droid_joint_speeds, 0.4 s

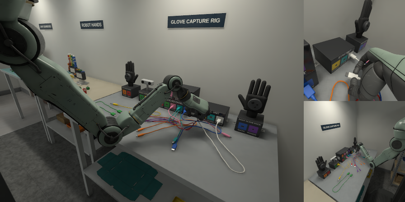R joints 29 26 101 -12 -85 46, 658 -335 58, 34 9 -94, 32 -95 2, 3, tips 22 40 129, 24 70 132, 8 54 75, -14 51 67. Torso joints 507. Base. Camera -70 -559 467, 74 53 -40, 59 -81 1

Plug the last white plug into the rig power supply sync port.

[-0.66, 0.03, 0.23, -0.80, -0.60, 0.78, 1.00, 0.004, 0.024, -0.017, 0.005, -0.021, -0.019, 0.000, 0.000, 0.000, 0.000, 0.000, 0.000, 0.000, 0.000, 0.000, 0.000]
